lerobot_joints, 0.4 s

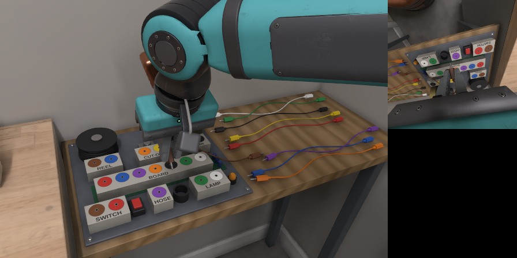R joints -47 -11 113 -9 65 36, 446 359 136, 25 6 -97, -23 97 0, 12. Camera 52 408 461, 80 -18 -57, -18 -98 5
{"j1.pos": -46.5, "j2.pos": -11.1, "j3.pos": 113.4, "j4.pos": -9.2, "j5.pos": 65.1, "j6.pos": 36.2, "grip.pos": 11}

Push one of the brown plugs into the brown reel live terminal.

{"j1.pos": -44.3, "j2.pos": -9.6, "j3.pos": 116.9, "j4.pos": -2.9, "j5.pos": 37.1, "j6.pos": 5.6, "grip.pos": 0}
